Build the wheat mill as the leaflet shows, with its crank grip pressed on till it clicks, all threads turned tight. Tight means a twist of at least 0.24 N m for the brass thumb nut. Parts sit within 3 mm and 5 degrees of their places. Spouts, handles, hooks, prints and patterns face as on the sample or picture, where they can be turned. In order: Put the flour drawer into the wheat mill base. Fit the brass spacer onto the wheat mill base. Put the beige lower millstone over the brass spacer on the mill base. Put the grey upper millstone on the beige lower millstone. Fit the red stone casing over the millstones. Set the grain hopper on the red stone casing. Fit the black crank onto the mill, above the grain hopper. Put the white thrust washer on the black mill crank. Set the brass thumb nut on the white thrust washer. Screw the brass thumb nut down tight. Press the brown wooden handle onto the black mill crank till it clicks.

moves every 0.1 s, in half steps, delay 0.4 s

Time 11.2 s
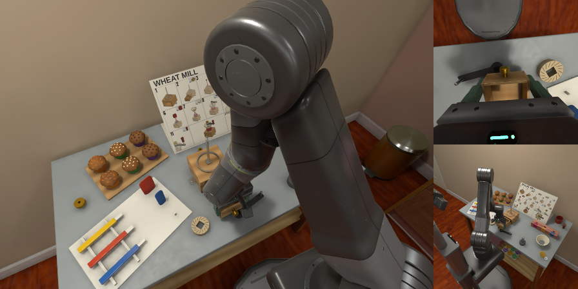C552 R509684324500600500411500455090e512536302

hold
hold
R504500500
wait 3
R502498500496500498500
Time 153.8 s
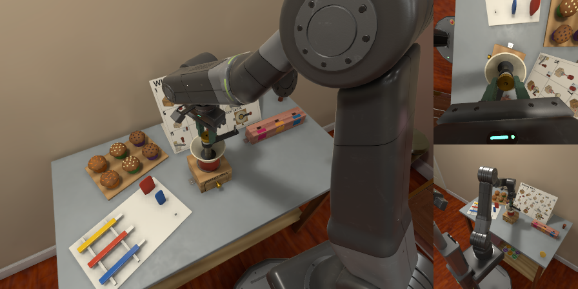C552 R490640362500600500424500565035e530525301

R502498498500522500500
R502498498500522500500
R502498498500520500500
R502498498500516500500
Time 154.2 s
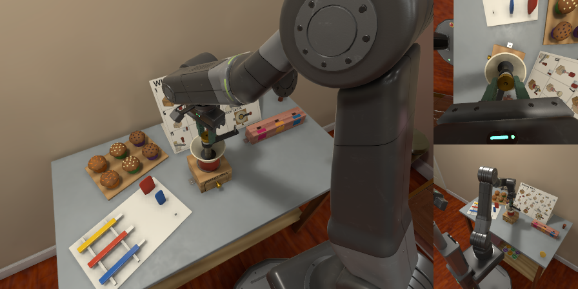C552 R490640362500600500429500571035e530525301

hold
hold
R502498498500500500500
hold
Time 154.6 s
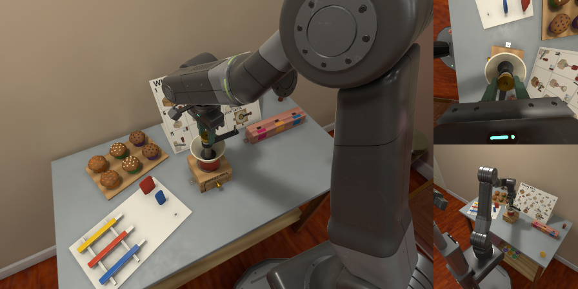C552 R490640362500600500436500577034e530525301

hold
hold
R502498498500500500515
hold
R502498498500502500500
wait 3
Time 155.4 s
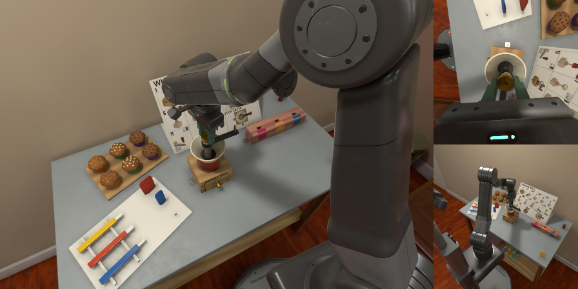C552 R490640362500600500437500578041e530525301

hold
R504482500
R506466502
R514448512500498500500
R526440530500494500500
R545460553502492498500
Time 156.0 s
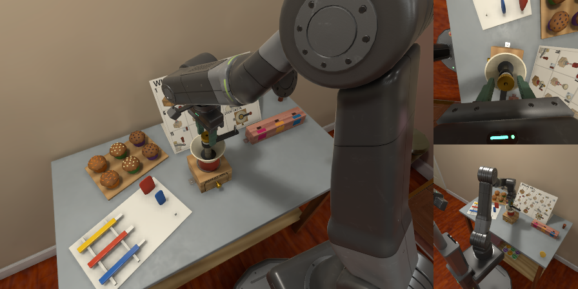C552 R490639362500600500438500578049e530524300

R561492571502490498500
R567514581502486498500
R569524581504484496500
R567528577504484496500
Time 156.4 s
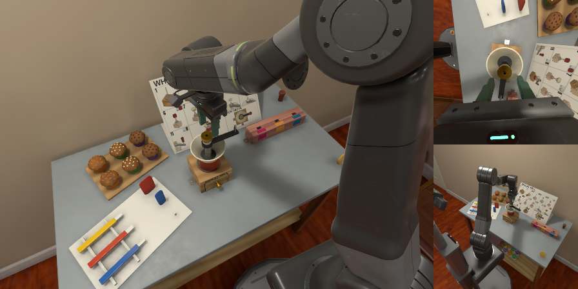C552 R495629369501600501435500576049e535522300

R565530577504484496500
R565530579506484496500
R567530577506484498500
R567528577504482498500
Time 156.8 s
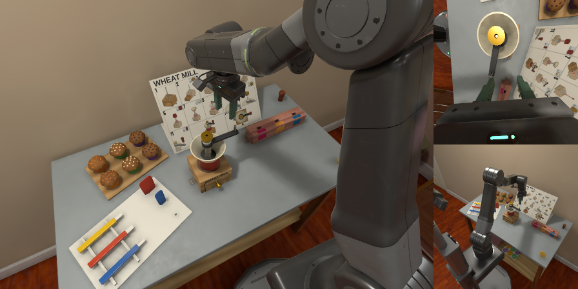C552 R508633385503600502428500569049e537527311

R565528579506482496500
R563528579506482496500
R565528577506480498500
R565530577506480498500
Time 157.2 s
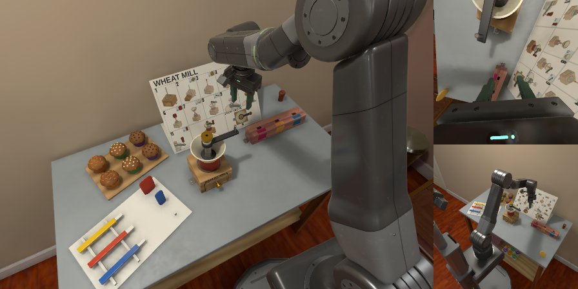C552 R522640402504600505420500560049e540534324

R565530577506482496500
R563528577506482498500
R563528577506482498500
R563528577506484498500
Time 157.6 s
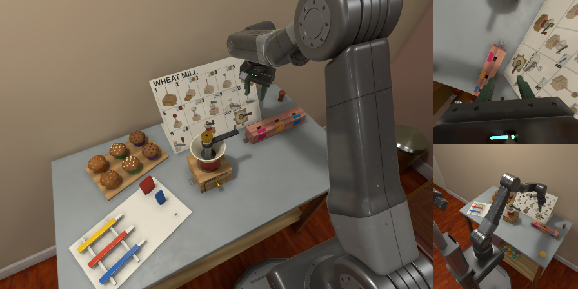C552 R537646420505599509412500547049e545543336

R563528577506484498500
R563528577506484498500
R563530577506484498500
R563534577506486500500
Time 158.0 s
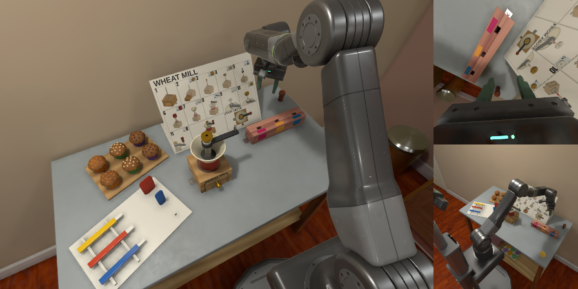C552 R551653438505599514406500534049e551555348

R559536573506488500500
R551542561504490500500
R539544545502492498500
R520538526
